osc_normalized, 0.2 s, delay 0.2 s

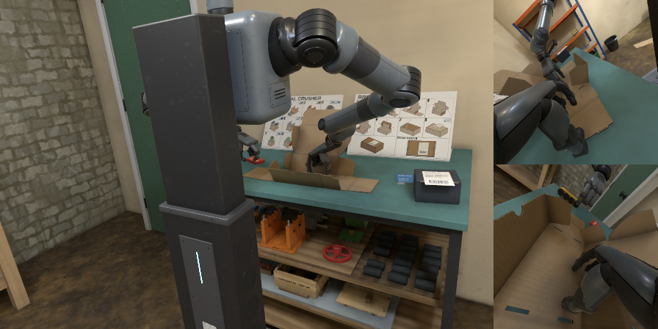R 528 -45 19, 1 0 -100, 26 97 0, 36, tips 17 10 124, 27 81 125, 6 44 67, -13 41 59. L 487 252 57, -1 -14 -99, 1 99 -14, 28, tips 17 -15 110, 27 -77 109, 6 -44 75, -13 -40 66. Base. Camera -665 -506 482, 79 53 -30, 53 -84 -10

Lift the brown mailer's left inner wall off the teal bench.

[0.000, 0.000, 0.000, 0.000, 0.000, 0.000, 0.57, 0.000, 0.000, 0.000, 0.000, 0.000, 0.000, 0.000, 0.000, 0.000, 0.000, 0.000, 0.000, 0.000, -0.001, -0.103, 0.000, 0.000, 0.000, 0.41, 0.000, 0.000, 0.000, 0.000, 0.000, 0.000, 0.000, 0.000, 0.000, 0.000, 0.000, 0.000, 0.000, 0.000, 0.000]
